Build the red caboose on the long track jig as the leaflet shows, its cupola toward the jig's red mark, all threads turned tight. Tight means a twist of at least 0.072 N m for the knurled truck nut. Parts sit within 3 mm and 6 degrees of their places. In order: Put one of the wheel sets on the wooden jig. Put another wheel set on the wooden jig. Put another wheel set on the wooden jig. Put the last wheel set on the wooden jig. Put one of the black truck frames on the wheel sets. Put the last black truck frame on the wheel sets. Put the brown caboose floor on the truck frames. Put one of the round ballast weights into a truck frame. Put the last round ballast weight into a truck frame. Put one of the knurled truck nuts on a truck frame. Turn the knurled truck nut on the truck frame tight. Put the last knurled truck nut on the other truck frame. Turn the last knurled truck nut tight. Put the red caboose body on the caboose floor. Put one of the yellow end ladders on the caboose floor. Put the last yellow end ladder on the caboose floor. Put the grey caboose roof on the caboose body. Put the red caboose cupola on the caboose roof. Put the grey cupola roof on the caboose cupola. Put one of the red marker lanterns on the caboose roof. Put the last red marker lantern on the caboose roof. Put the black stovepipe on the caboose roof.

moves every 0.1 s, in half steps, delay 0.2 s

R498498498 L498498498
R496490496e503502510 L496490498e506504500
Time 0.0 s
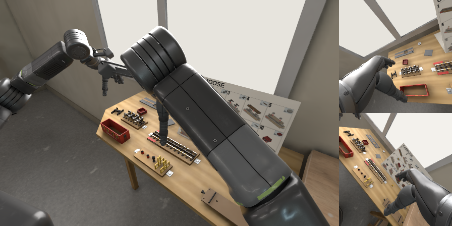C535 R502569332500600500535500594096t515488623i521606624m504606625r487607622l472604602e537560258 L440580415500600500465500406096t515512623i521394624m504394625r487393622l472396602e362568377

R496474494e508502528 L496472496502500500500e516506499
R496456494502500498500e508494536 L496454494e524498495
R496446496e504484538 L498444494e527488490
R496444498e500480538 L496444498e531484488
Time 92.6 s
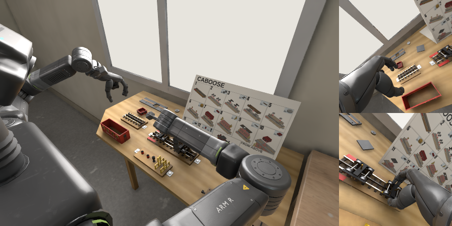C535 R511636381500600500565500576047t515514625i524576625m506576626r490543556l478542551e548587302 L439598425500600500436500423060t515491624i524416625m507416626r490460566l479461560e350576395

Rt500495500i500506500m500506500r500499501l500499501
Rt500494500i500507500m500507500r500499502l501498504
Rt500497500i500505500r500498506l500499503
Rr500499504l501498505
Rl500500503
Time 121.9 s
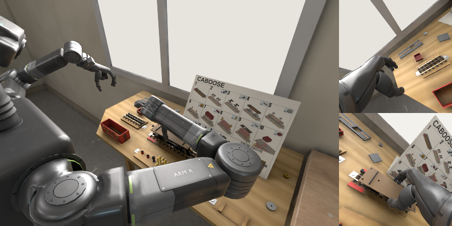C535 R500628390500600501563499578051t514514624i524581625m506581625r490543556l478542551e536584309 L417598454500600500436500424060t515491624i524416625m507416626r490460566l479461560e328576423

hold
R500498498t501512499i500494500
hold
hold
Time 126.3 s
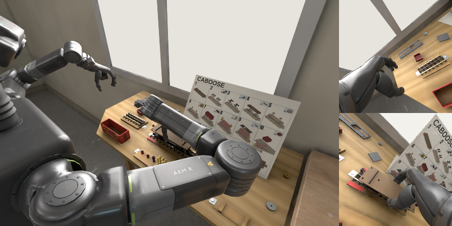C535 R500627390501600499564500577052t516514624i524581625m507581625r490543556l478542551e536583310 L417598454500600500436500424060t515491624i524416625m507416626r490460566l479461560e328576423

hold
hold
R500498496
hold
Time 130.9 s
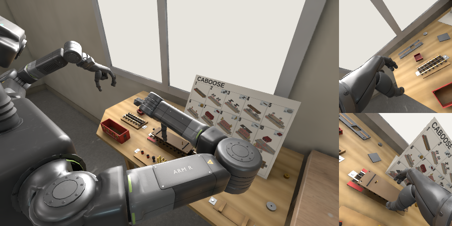C535 R500625390501600498563501577068t515500625i521595626m505572619r490541566l479539559e536582311 L417598453500600500436500424060t515491624i524416625m507416626r490460566l479461560e328576423

hold
Rt500497499
Rm500499496
hold
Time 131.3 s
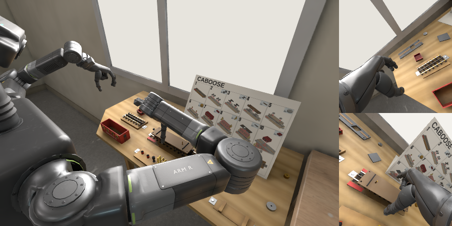C535 R500625390501600498563501577072t515488623i516605624m506544576r490541566l479539559e536582311 L417598453500600500436500424060t515491624i524416625m507416626r490460566l479461560e328576423

Rt500503501
R511490487500498500500t500512502i500494502
R530480472500496500500t500516501i499489502
R553480453502492500500t500514497i500488501
R572490436502486502500t500510493i500489498
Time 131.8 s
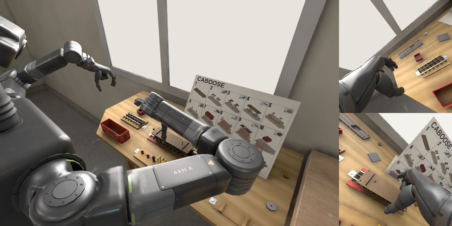C535 R503624387502600498562501578059t515498625i515600626m506543574r490541566l479539559e537581307 L417598454500600500436500424060t515491624i524416625m507416626r490460566l479461560e328576423

R584500423500484502500t500511486i500491492e518492369
R587506421500484502500t501510486i500488485e508490365
R586510423500484500500t501510489i501489485
R584514425500484500500i501491489
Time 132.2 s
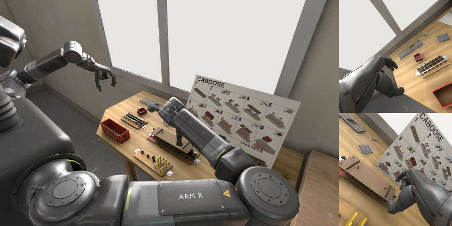C535 R519623373501600499554500584035t516513612i515584618m506543574r490541566l479539559e541579282 L418597453500600500435500424060t515491624i524416625m507416626r490460566l479461560e328576423

R586512425502484500500i500497496
R588516423500484500500i500501500
R586516425500484500500t500504499i500499499m500500499
R584518427500484500500t500501500i500499500m500501500
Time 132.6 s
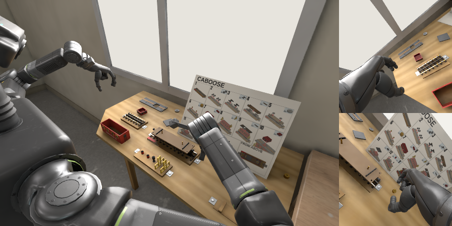C535 R537626358501600499544500590026t516519607i516576608m506543574r490541566l479539559e537579257 L418597453500600500436500424060t515491624i524416625m507416626r490460566l479461560e328576423

R586518427502484500500t500502500i501496499m500500499
R586520425500484500500t500503499i501494498m500500497r500500497l500500498
R586520425500486500500t500499500i500499500m501500500r500500501l500500501
R584522427500484500500t500498500m500500501
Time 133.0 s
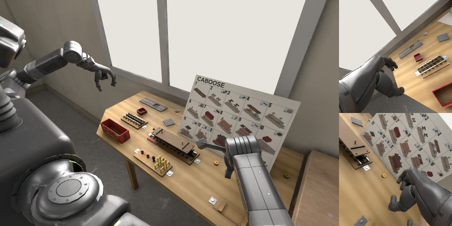C535 R552630344501600500535500594023t516521607i517574607m506544574r490541566l479539559e532577246 L418597453500600500436500424060t515491624i524416625m507416626r490460566l479461560e328576423

R584520427502484500500
R584522427500484500500
R574518435500486500500i500501500
R559516450500488500500
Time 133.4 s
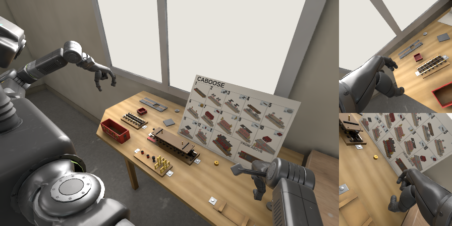C535 R572635327500600501524499597024t516520606i516574608m506543574r490541566l478539560e528576238 L418597453500600500436500424060t515491624i524416625m507416626r490460566l479461560e328576423

R536512468500492500500
R515512487
R502506498500498498500
hold
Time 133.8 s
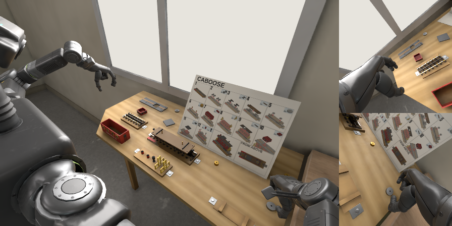C535 R580638319499600501518499598024t516519606i516575608m506543574r490541566l478539560e528577238 L418597453500600500436500424060t515491624i524416625m507416626r490460566l479461560e328576423

hold
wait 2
R498500504
hold
hold
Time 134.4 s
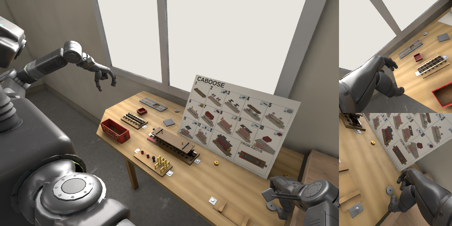C535 R580639319500600501517499598025t516519606i516575608m506543574r490541566l478539560e528577238 L418597453500600500436500424060t515491624i524416625m507416626r490460566l479461560e328576423

hold
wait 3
R498512502
R498526502
R498536500498500500500
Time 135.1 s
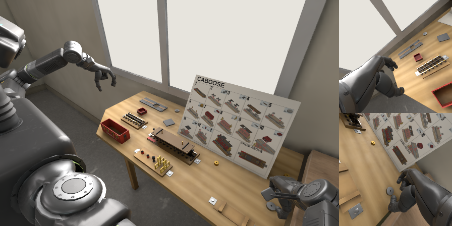C535 R580639320500600501517499598025t516519606i516575608m506543574r490541566l478539560e528577239 L418597453500600500436500424060t515491624i524416625m507416626r490460566l479461560e328576423

R500536500t500502500i500497500
R498528500t501504500i501495500
R498516502
Ri501495500
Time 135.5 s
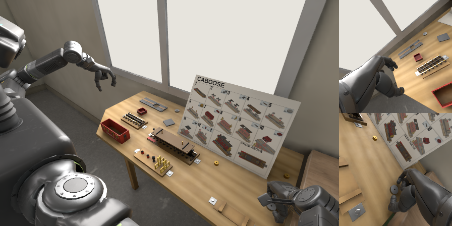C535 R580647320500600500517500598022t516521606i517572608m506543574r490541566l478539560e529578240 L418597453500600500436500424060t515491624i524416625m507416626r490460566l479461560e328576423

R500500500i500495500
Rt500502500i500495500
Rt500503500i500495500
Rt500504500i500495500
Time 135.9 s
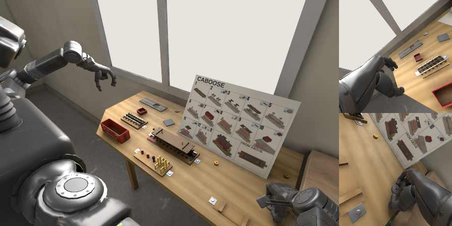C535 R580648320500600500517500598016t517524606i517566608m506543574r490541566l478539560e529579240 L418597453500600500436500424060t515491624i524416625m507416626r490460566l479461560e328576423

Rt500500499i500499500
Rt500502499i501497499m500500498r500500498l501500498
Ri501497498m500500497r500500497
Rt500504499i500496498l501500497
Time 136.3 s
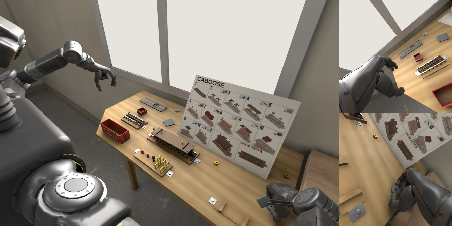C535 R580648320500600500517500598014t517525606i517565608m506543574r490541566l478539560e529579240 L418597453500600500436500424060t515491624i524416625m507416626r490460566l479461560e328576423

Rt500504499i500495499m500500497r500500497
Rm500500497r500500497l500500497
Rm500500497
Ri501495498m500500497r500500497l500500498
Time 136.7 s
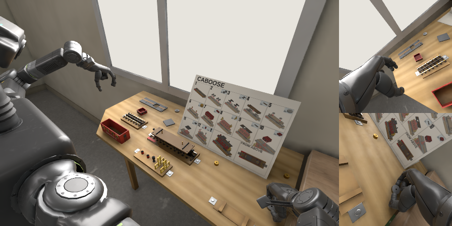C535 R580648320500600500517500598013t517526606i517565608m506543570r490541563l479539557e529579240 L418597453500600500436500424060t515491624i524416625m507416626r490460566l479461560e328576423

Rm500500497l500501498
Rr499500497l500501498
Rm500501498r499501498
hold
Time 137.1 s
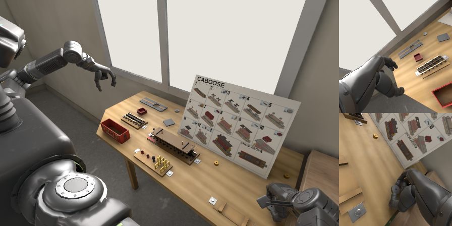C535 R580648320500600500517500598012t518527607i518565608m506544566r490540559l479540553e529579240 L418597453500600500436500424060t515491624i524416625m507416626r490460566l479461560e328576423

R498496500
R498488500
R500480502r500501499l500501499
R500476502
R500474500
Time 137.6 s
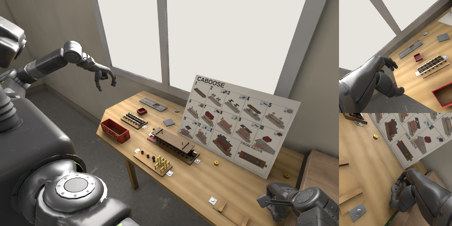C535 R580646320500600500517500598013t518527607i518565608m506545565r490541558l478541553e529578240 L418597453500600500436500424060t515491624i524416625m507416626r490460566l479461560e328576423

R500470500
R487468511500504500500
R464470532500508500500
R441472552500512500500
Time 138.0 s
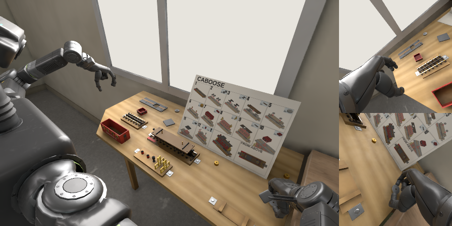C535 R580641320500600500518500598013t518527607i518565608m506545565r490542557l478541552e529578239 L418597453500600500436500424060t515491624i524416625m507416626r490460566l479461560e328576423

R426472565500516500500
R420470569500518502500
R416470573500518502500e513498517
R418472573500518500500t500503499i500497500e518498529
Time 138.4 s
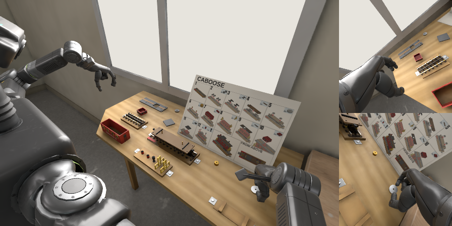C535 R568636331500600500527500596010t517528606i518562607m506545565r490542557l478541552e528577239 L418597453500600500436500424060t515491624i524416625m507416626r490460566l479461560e328576423

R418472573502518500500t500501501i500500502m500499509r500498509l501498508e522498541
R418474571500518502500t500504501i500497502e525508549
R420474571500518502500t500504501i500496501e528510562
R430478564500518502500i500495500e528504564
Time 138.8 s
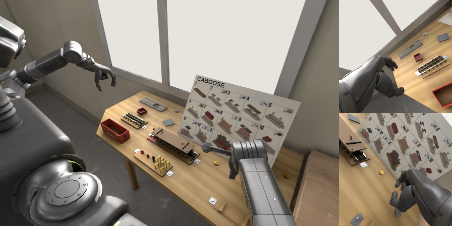C535 R549629348500600500540500592005t517531606i518559608m506543571r490540564l479539558e533577247 L418597453500600500436500424060t515491624i524416625m507416626r490460566l479461560e328576423

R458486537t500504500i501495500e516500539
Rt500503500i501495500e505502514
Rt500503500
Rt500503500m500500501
